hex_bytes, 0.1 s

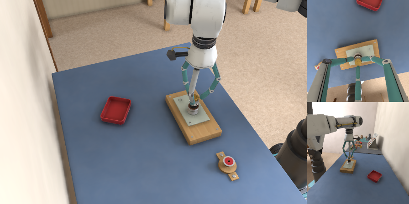R 129 656 610, 0 100 0, 40 0 92, 30, tips 0 -22 200, 18 10 199, -18 11 200. Camera 759, 0 75 67, 100 0 0

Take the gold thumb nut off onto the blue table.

8008008007FB804A89D44800800800800800800800800800
